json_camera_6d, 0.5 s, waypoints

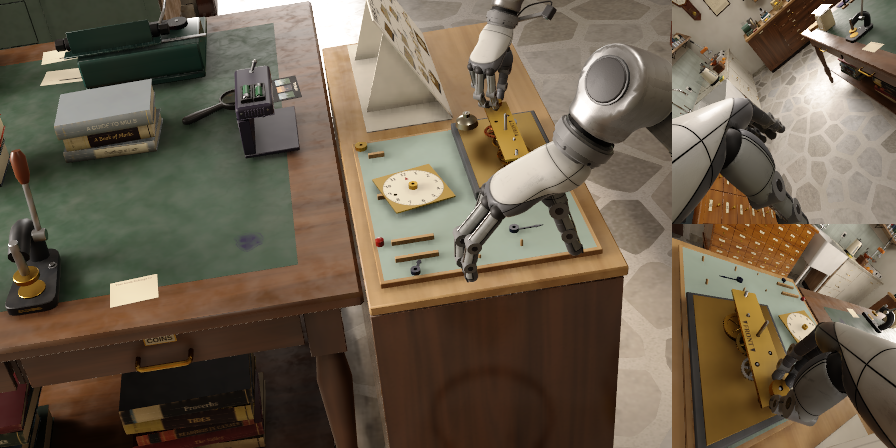R 328 -257 2053, 14 78 60, -62 55 -57, 17, tips 16 33 134, 26 65 136, 7 66 135, -11 45 62. L 211 29 1143, 13 79 60, 99 -16 0, 104, tips 9 10 133, 25 -112 135, 6 -113 135, -11 -113 131. Base. Camera 1172, -13 -79 -60
{"right": {"position": [0.328, -0.257, 2.053], "rotation": [0.774, 0.294, -0.561, -0.618, 0.546, -0.566], "gripper": 0.017, "thumb": [0.016, 0.033, 0.134], "index": [0.026, 0.065, 0.136], "middle": [0.007, 0.066, 0.135], "ring": [-0.011, 0.045, 0.062]}, "left": {"position": [0.211, 0.029, 1.143], "rotation": [-0.095, -0.594, 0.799, 0.987, -0.161, -0.002], "gripper": 0.104, "thumb": [0.009, 0.010, 0.133], "index": [0.025, -0.112, 0.135], "middle": [0.006, -0.113, 0.135], "ring": [-0.011, -0.113, 0.131]}, "base": [0.000, 0.000, 0.000]}

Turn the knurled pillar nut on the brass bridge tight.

{"right": {"position": [0.329, -0.256, 2.053], "rotation": [0.038, 0.599, -0.800, -0.991, 0.128, 0.049], "gripper": 0.002, "thumb": [0.016, 0.042, 0.131], "index": [0.025, 0.057, 0.133], "middle": [0.006, 0.062, 0.133], "ring": [-0.011, 0.046, 0.060]}, "left": {"position": [0.211, 0.029, 1.143], "rotation": [-0.095, -0.595, 0.798, 0.987, -0.160, -0.002], "gripper": 0.104, "thumb": [0.009, 0.010, 0.133], "index": [0.025, -0.112, 0.135], "middle": [0.006, -0.113, 0.135], "ring": [-0.011, -0.113, 0.131]}, "base": [0.000, 0.000, 0.000]}
